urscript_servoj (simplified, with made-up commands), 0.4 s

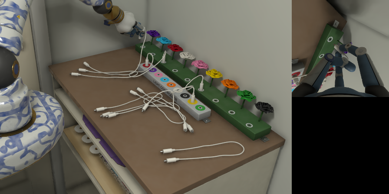R joints -55 53 -35 85 24 5 16, 695 323 944, 74 12 -67, 67 3 74, 17, tips 0 28 103, 11 -1 143, -10 -1 142. Torso joints 540. Base. Camera -67 -922 1585, 45 70 -55, 85 -52 4
servoj([-0.9627, 0.9167, -0.6041, 1.4823, 0.4204, 0.0903, 0.2714])
rq_move(225)
set_thumb([0.000, 0.028, 0.103])
set_index([0.011, -0.001, 0.143])
set_middle([-0.010, -0.001, 0.142])
set_torso([0.540])
set_base([0.000, 0.000, 0.0000])

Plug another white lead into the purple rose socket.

servoj([-0.9574, 0.9740, -0.6172, 1.4433, 0.4190, 0.0655, 0.2754])
rq_move(252)
set_thumb([0.000, 0.028, 0.102])
set_index([-0.007, -0.003, 0.133])
set_middle([0.008, -0.002, 0.132])
set_base([0.000, 0.000, 0.0002])
